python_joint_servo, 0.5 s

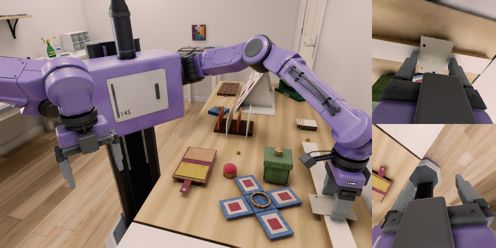R joints 152 58 47 130 -29 -99 88, 368 -209 977, 0 0 -100, 0 -100 0, 94. L joints 112 18 28 53 -13 -79 76, 655 282 839, 0 0 -100, 68 -73 0, 72. Torso joints 658. Base. Camera 828 -232 1303, -77 44 -47, 52 85 -5
right.servo_j([2.647, 1.007, 0.819, 2.268, -0.514, -1.724, 1.543])
right.gripper.move(0.094)
left.servo_j([1.959, 0.312, 0.487, 0.919, -0.227, -1.386, 1.327])
left.gripper.move(0.072)
torso.move(0.658)
base.move(0.000, 0.000, 0.000)

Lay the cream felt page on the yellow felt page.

right.servo_j([2.645, 1.006, 0.819, 2.267, -0.514, -1.724, 1.542])
left.servo_j([1.952, 0.310, 0.485, 0.919, -0.230, -1.375, 1.324])
left.gripper.move(0.062)
